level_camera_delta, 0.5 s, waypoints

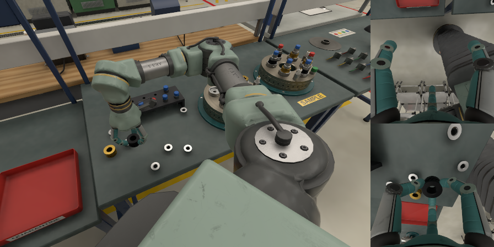R -175 486 358, 0 100 0, 9 0 -100, 36, tips 0 -25 146, 22 13 146, -23 13 146. L -340 216 17, 0 100 0, 60 0 80, 142, tips 0 82 147, 71 -41 147, -71 -41 147. Base. Head -53 49. Camera 580, 0 75 66, 100 0 0

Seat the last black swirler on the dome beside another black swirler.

R606463593499484499485t500516493i479487489m520490490 L500500501500500500500 B500500500
